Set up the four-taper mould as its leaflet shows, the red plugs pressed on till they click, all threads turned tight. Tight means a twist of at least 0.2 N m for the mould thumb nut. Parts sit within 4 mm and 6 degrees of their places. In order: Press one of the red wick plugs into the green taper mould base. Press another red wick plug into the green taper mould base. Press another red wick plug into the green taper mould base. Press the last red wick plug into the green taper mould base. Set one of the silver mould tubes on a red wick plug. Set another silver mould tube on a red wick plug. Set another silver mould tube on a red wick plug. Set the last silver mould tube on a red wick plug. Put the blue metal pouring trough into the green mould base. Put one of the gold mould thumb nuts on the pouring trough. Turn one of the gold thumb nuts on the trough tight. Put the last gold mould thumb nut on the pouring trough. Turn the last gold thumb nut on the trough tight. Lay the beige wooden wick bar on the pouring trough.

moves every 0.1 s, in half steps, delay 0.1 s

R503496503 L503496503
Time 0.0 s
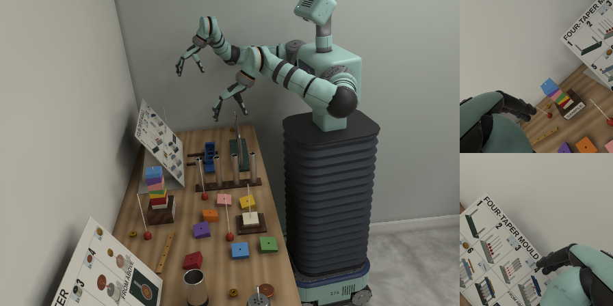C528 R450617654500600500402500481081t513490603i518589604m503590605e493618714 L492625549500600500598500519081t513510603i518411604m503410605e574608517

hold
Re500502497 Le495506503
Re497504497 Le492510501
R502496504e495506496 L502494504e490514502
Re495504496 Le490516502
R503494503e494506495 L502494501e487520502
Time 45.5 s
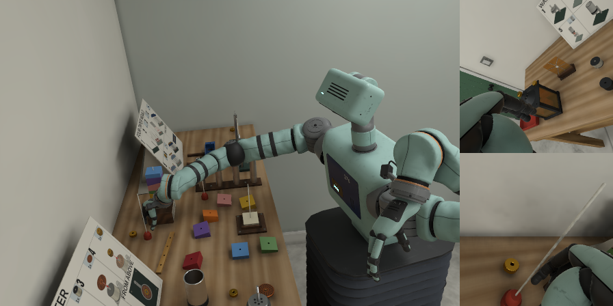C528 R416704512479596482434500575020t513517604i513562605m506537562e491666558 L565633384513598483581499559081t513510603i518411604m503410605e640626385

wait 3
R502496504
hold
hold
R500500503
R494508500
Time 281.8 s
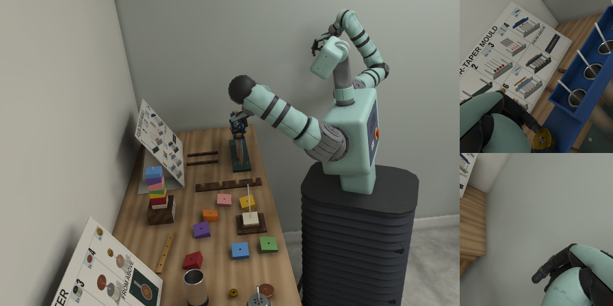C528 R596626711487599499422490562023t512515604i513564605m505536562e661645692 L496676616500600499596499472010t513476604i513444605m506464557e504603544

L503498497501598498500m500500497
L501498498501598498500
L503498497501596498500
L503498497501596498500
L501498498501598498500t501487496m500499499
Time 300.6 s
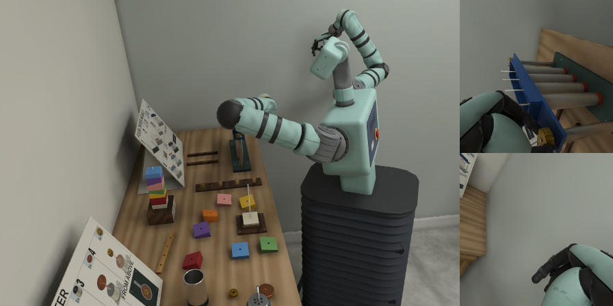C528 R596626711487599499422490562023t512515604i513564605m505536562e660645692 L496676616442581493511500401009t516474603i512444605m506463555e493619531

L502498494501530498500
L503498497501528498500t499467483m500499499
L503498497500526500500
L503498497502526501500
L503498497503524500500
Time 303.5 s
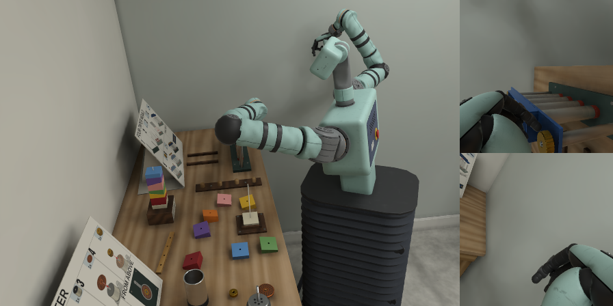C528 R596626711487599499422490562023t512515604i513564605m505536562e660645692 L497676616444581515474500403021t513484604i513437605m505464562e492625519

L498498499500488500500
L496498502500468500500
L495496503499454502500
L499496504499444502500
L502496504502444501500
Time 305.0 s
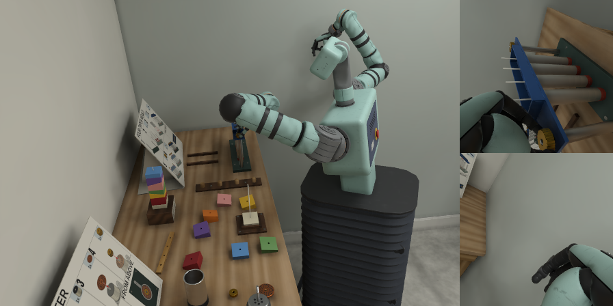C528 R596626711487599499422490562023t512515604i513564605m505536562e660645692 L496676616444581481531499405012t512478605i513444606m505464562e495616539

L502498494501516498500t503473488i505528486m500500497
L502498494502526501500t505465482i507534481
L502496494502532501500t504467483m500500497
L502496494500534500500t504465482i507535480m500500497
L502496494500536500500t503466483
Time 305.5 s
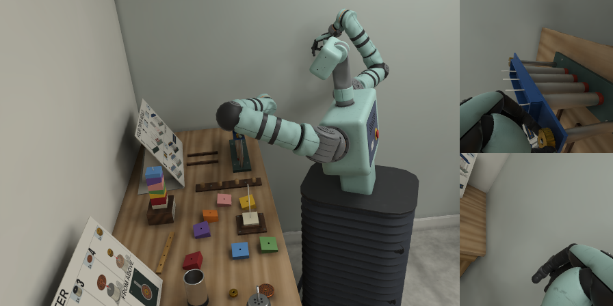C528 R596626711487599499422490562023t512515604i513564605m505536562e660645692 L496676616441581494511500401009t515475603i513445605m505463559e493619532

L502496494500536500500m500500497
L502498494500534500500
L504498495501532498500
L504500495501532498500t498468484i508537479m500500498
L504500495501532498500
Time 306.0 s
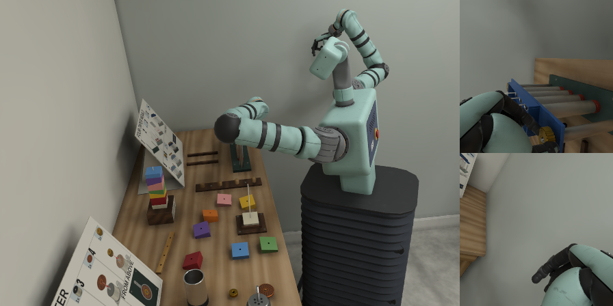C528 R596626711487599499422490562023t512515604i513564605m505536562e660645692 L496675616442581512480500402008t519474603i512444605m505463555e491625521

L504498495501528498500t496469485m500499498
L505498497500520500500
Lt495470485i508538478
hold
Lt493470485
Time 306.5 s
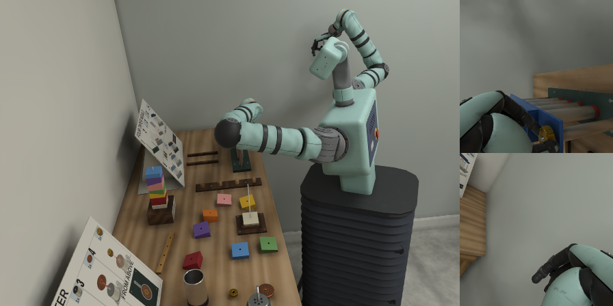C528 R596626711487599499422490562023t512515604i513564605m505536562e660645692 L496675616445581520464499407008t520473603i512443606m505462553e492626516

L503496497500500500500
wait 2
Lt492470485i508539477
hold
L503496497500500500500
Lt490470486i507539477
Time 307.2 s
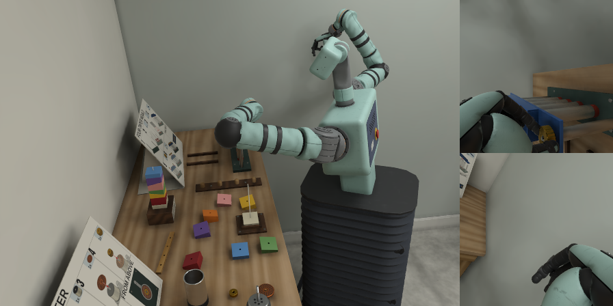C528 R596626711487599499422490562023t512515604i513564605m505536562e660645692 L496675615445581519465499406008t520473603i512443606m505462553e492626516

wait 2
Lt496480492i505528488
Lt498495498i501507498
Lt500501500i500499500
Lt499502500i500499500
L501498498t499502500i500499500
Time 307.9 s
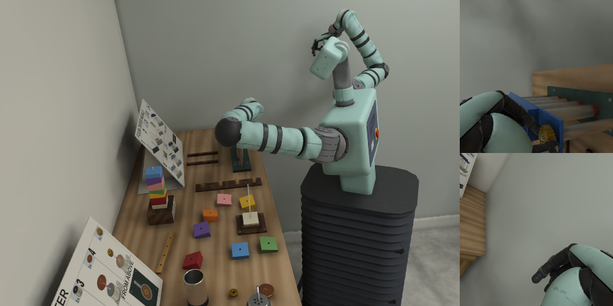C528 R596626711487599499422490562023t512515604i513564605m505536562e660645692 L496675615444581519466498406010t520474603i512441606m505462553e492626516

Lt499502500i501499500
L500498497t497507501i501496500m500501502
Lt494508501m500500505
Lt494507501i500499499m500500505
Lt496503501m500500505
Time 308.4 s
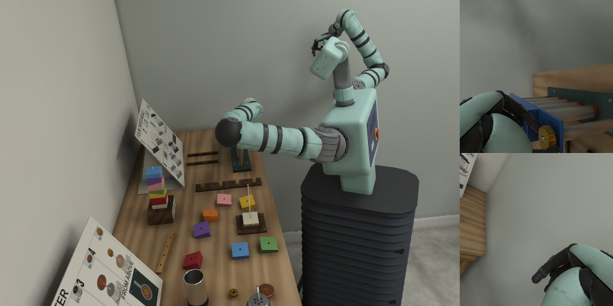C528 R596626711487599499422490562023t512515604i513564605m505536562e660645692 L496675616445581519465499406018t517481604i513437606m505463555e492626516

Lm500500504
Lm500501504
Lt499500500
hold
hold
L504498498503496500500
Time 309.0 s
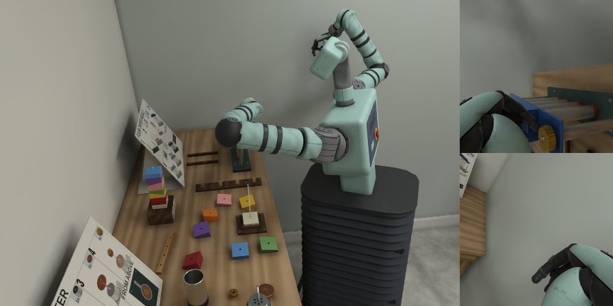C528 R596626711487599499422490562023t512515604i513564605m505536562e660645692 L496675615445581519465499406021t513484604i513438605m505464562e492626516

L510502501503478500500
L513504503500454500500
L509500508500438500500
L505496507502432501500
L502496504502436501500
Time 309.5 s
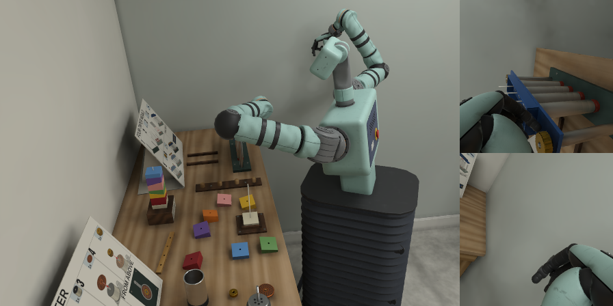C528 R596626711487599499422490562023t512515604i513564605m505536562e660645692 L497676616442581499501500400021t513484604i513438605m505464562e491623526

L502496501502448501500
L501496498499472502500
hold
hold
hold
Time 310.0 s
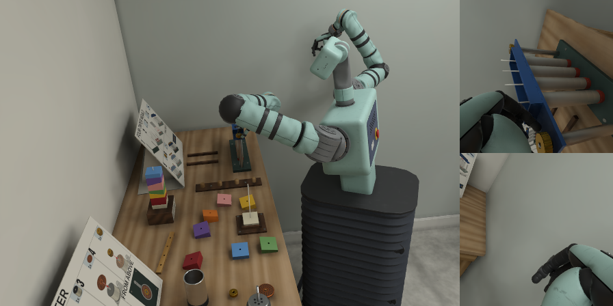C528 R596626711487599499422490562023t512515604i513564605m505536562e660645692 L497676617444581482531500405021t513484604i513438605m505464562e495617540

L500496497t500496500i500503500
L497496497t500490500i500509500
L495494496t500488500i501511500
Lt500498500i500503500
L500496497500502500500t501487496i502511496m500500499
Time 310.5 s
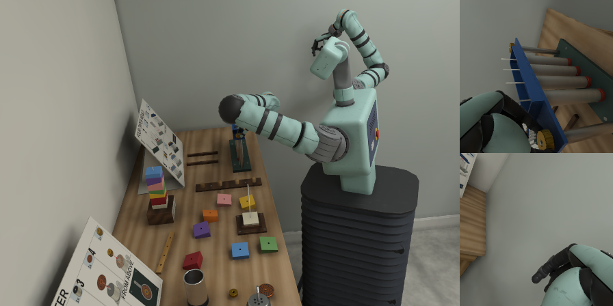C528 R596626711487599499422490562023t512515604i513564605m505536562e660645692 L497676616444581481531500405012t513478605i513443606m505464562e495617539

L500498497500512500500t502473489i504525489m500500497
L500498494501522498500t504464481i506533481
L501496493503528500500i506532483m500500497
L502496494502530501500t504464481i507534482m500500497
L502496494500532500500
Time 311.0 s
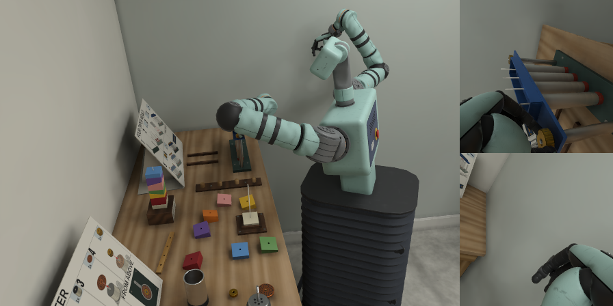C528 R596626711487599499422490562023t512515604i513564605m505536562e660645692 L496676616442581492514500401009t515475604i513445605m505464559e493620533

L501496496500534500500t502465482i507535481m500500497
L501496496500532500500
L501498496500532500500
L503498497501532498500t499467483i508536479m500500498
L501498496501530498500
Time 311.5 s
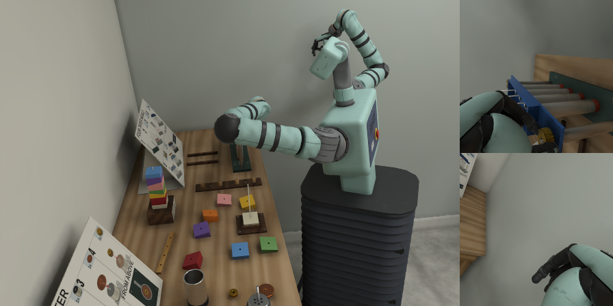C528 R596626711487599499422490562023t512515604i513564605m505536562e660645692 L496675616442581509484499401008t518474603i512444605m505464555e491625523

L501498496502526501500
L501498498502522501500t496468484i507536480m500499499
Le501502490
hold
L498498499t495468484i507536479m500499499
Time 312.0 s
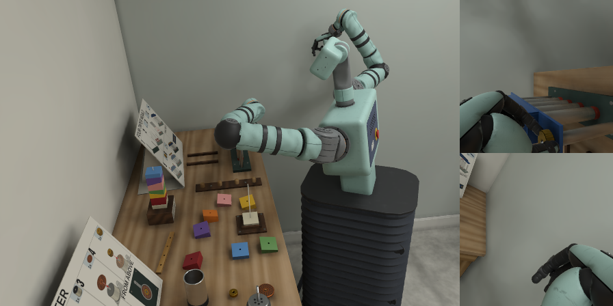C528 R596626711487599499422490562023t512515604i513564605m505536562e660645692 L497675615444581519467500406007t518473603i513446605m505463553e491627517

hold
L497500500500500500500t498467483i506532481
hold
L496498499
hold
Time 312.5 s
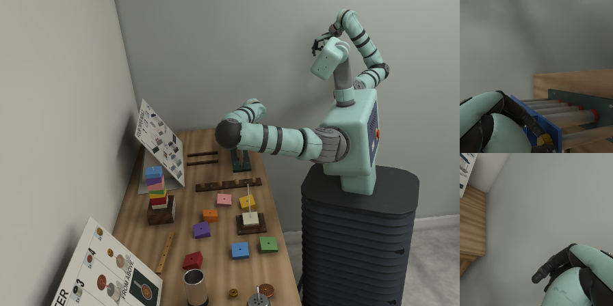C528 R596626711487599499422490562023t512515604i513564605m505536562e660645692 L498676616445581520466500406007t515474604i513448604m505462552e491627517

Lt499473488i505525488
Lt499490497i501509497
Lt500501500i500499500
Lt500501500i500499500
Lt500501500i501499500
Lt499501500i500498500
Lt498506499i500494500m500500502
Lt497507500i500491501m500501505
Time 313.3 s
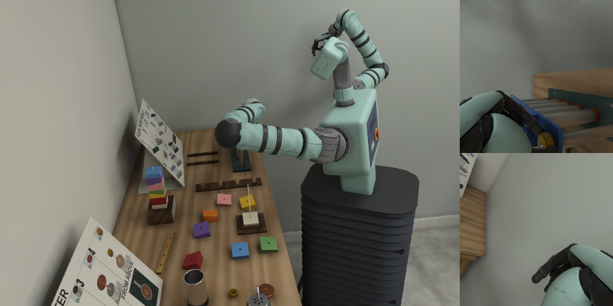C528 R596626711487599499422490562023t512515604i513564605m505536562e660645692 L498676616445581520466500406012t516478604i513445604m505462552e491627517

Lt497506500i500493501
Lt498502501i499498501m500500505
Lm500500505
Li500501500
Lt500499500m500501503
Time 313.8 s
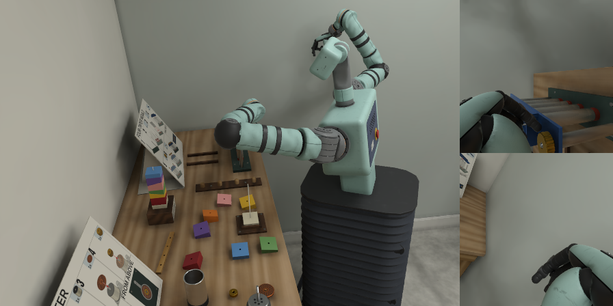C528 R596626711487599499422490562023t512515604i513564605m505536562e660645692 L497676616444581519467500406022t513484604i512438606m505463559e491627517

Lm500500501
Lm500500501
L500496497500496500500i500499500
L496496499500480500500
L492498501500460500500
L495498503500446500500
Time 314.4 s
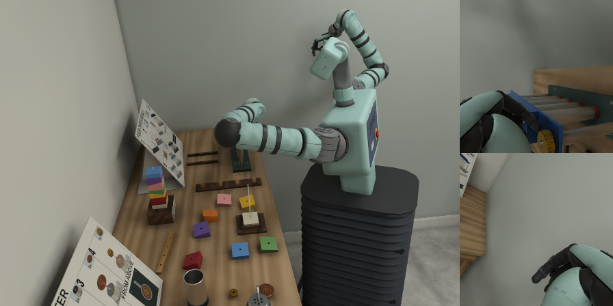C528 R596626711487599499422490562023t512515604i513564605m505536562e660645692 L497676616443581516473500404021t513484604i513437605m505463562e491627518

L500496506500440500500
L502496504502442501500
L502496501500450503500
L501496498500470503500
hold
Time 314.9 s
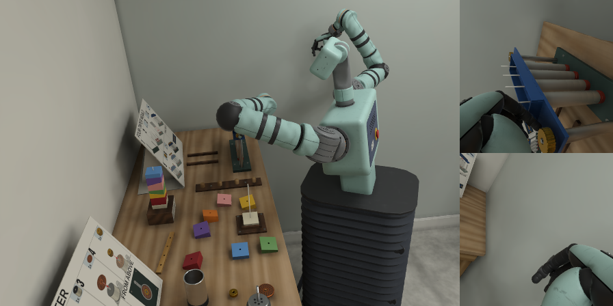C528 R596626711487599499422490562023t512515604i513564605m505536562e660645692 L495676616443581486523500403021t513484604i513437605m505463562e493619535

hold
hold
Lt500497500i500503500
L506498500t500492500i500509500
L508498499t500488500i500512500
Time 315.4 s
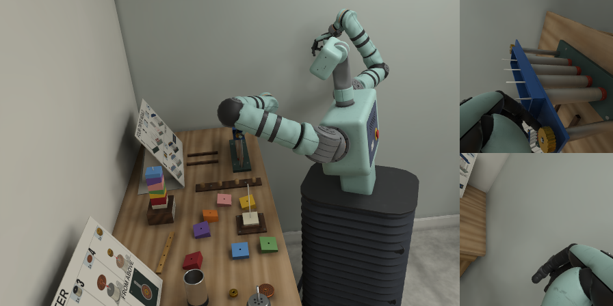C528 R596626711487599499422490562023t512515604i513564605m505536562e660645692 L495676616443581484528500404020t513483604i513438605m505463562e494618537

Lt500495499i500505499
L504496495500502497500t501483494i502516494m500500498
L502496494501510498500t504470487i505528486m500500497
L502496494500518500500t505464482i507535481
L504496495500526500500i507534481m500500497
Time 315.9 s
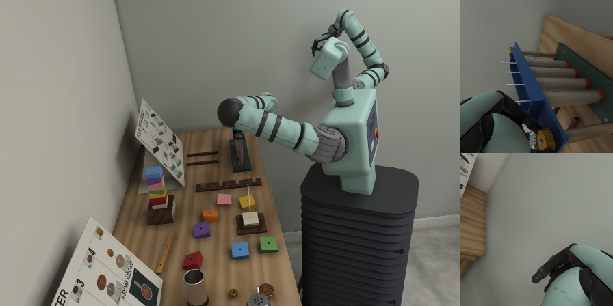C528 R596626711487599499422490562023t512515604i513564605m505536562e660645692 L496676616443581486524500403010t512476604i513445605m506463561e493619536

L504496495500530500500t505464481i507535480
L504496495500530500500m500500497
L504496495500530500500t503465482
L504498495502530501500
L504498495502530501500m500500498
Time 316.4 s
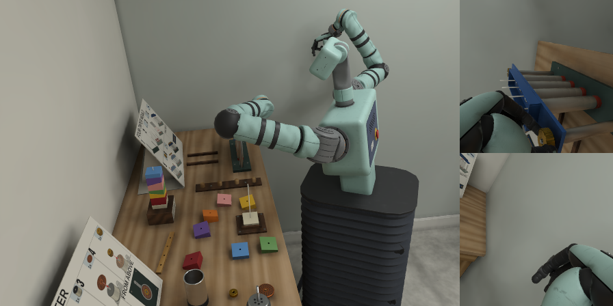C528 R596626711487599499422490562023t512515604i513564605m505536562e660646692 L496676616441581501498499400009t515475604i512445605m506463557e491624527

L501498496501530498500
L501498496501528498500
L503498497500526500500t499466483m500499498
L503500497500522500500
L503500497501514498500
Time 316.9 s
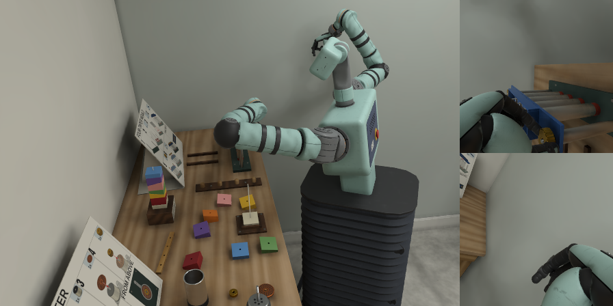C528 R596626711487599499422490562023t512515604i513564605m505536562e660646692 L496675616443581516473500404008t518474603i512444605m506463554e491628518

hold
Lt495467483i507537479
hold
L501498498500500500500
hold
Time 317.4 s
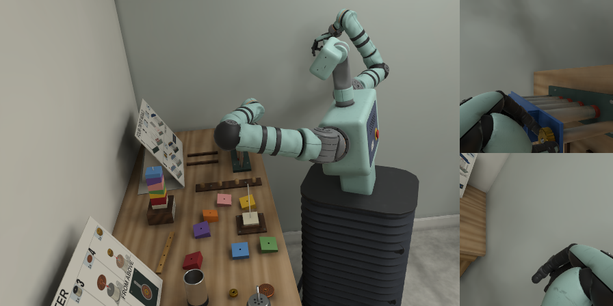C528 R596626711487599499422490562023t512515604i513564605m505536562e660645692 L496675616444581519468500405008t519473603i512443606m506462553e491628517

Lt494468484i507538478
hold
L501498498500500500500
hold
Lt492468484
hold
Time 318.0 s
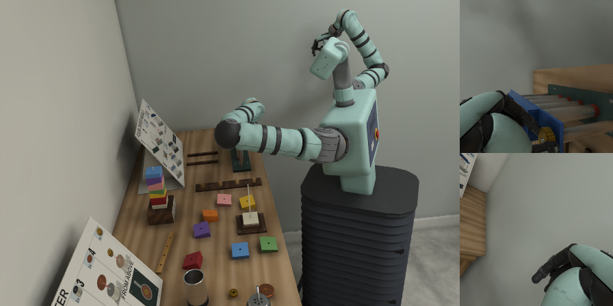C528 R596626711487599499422490562023t512515604i513564605m505536562e660645692 L496675616444581517470499405008t519474603i512443606m506462553e491628517

L500498497500500500500
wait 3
Lt491468484i507539477
Lt494482493i504524491
Lt499498500i500502500
Lt500501500i500499500
